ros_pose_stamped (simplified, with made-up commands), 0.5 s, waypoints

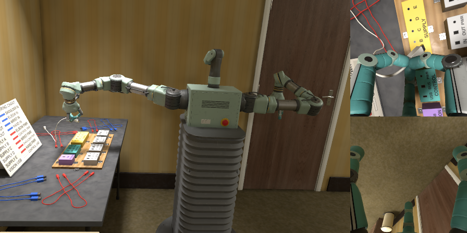R 232 -473 274, 0 0 -100, 100 0 0, 142, tips 0 -82 147, 71 41 147, -71 41 147. L 206 803 191, 49 4 -87, 26 -96 10, 2, tips 0 8 130, 8 -2 133, -9 -3 132. Base. Camera -1480 360 719, 96 -10 -27, -9 -99 7
right_pose: {position: {x: 0.2318, y: -0.4733, z: 0.2741}, orientation: {x: -0.707, y: -0.708, z: 0.001, w: 0.001}}
right_gripper: {position: 0.1421}
right_thumb: {thumb_x: 0.0000, thumb_y: -0.0818, thumb_z: 0.1467}
right_index: {index_x: 0.0707, index_y: 0.0408, index_z: 0.1467}
right_middle: {middle_x: -0.0707, middle_y: 0.0408, middle_z: 0.1467}
left_pose: {position: {x: 0.2060, y: 0.8025, z: 0.1908}, orientation: {x: 0.957, y: 0.139, z: 0.254, w: 0.013}}
left_gripper: {position: 0.0015}
left_thumb: {thumb_x: 0.0000, thumb_y: 0.0083, thumb_z: 0.1300}
left_index: {index_x: 0.0084, index_y: -0.0023, index_z: 0.1327}
left_middle: {middle_x: -0.0089, middle_y: -0.0025, middle_z: 0.1324}
base: {forward: 0.0000, left: 0.0000, turn_left: 0.000}

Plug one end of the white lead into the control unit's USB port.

left_pose: {position: {x: 0.1460, y: 0.8023, z: 0.1906}, orientation: {x: 0.954, y: -0.171, z: 0.244, w: -0.039}}
left_gripper: {position: 0.0000}
left_thumb: {thumb_x: 0.0000, thumb_y: 0.0056, thumb_z: 0.1283}
left_index: {index_x: -0.0023, index_y: 0.0015, index_z: 0.1254}
left_middle: {middle_x: 0.0009, middle_y: 0.0002, middle_z: 0.1253}
